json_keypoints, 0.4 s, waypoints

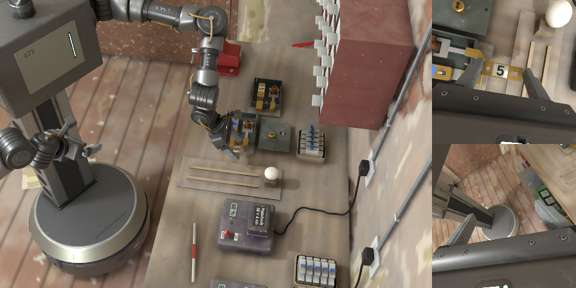R 354 -97 283, -30 69 -66, 94 32 -10, 110. L 617 329 68, 47 30 -83, 55 -84 0, 75. Base. Camera 1265 -528 1431, -41 47 -78, 74 67 1
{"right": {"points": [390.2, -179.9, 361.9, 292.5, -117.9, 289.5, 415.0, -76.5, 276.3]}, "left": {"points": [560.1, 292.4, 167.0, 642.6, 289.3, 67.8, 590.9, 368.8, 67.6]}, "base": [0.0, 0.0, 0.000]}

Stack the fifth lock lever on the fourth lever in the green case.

{"right": {"points": [390.3, -179.9, 361.9, 292.6, -117.9, 289.5, 415.1, -76.5, 276.3]}, "left": {"points": [490.8, 365.4, 167.2, 570.3, 366.6, 67.8, 523.9, 437.7, 67.8]}}
